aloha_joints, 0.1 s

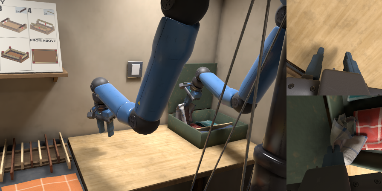R joints 7 19 88 4 -78 82, 651 -272 150, 49 1 -87, -87 -2 -49, 3. L joints 9 15 89 11 -99 -69, 544 247 97, 10 -17 -98, -88 -47 -1, 45. Torso joints 755. Base. Camera -424 577 549, 85 -45 -26, -45 -89 5
[0.155, 0.260, 1.545, 0.186, -1.725, -1.196, 0.47, 0.125, 0.324, 1.544, 0.068, -1.359, 1.430, 0.03, 0.755, 0.000, 0.000, 0.000]

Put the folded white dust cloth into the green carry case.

[0.155, 0.260, 1.545, 0.187, -1.725, -1.196, 0.47, 0.125, 0.305, 1.524, 0.070, -1.311, 1.427, 0.01, 0.755, 0.000, 0.000, 0.000]
